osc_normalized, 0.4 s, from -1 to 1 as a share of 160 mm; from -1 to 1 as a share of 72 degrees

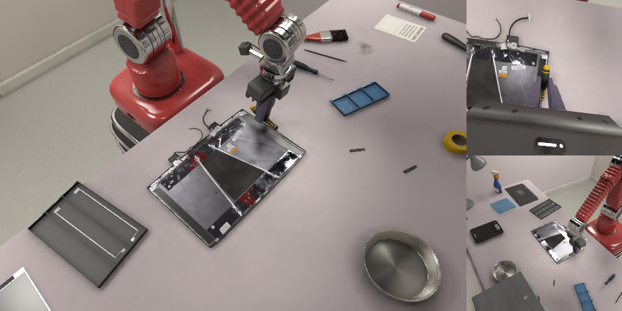R 413 68 41, -18 1 -98, 4 100 0, 17. Camera 797 -412 720, -43 39 -82, 74 67 -6

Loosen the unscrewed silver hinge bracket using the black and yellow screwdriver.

[-0.035, 0.005, -0.002, 0.001, 0.005, 0.000, 0.99]
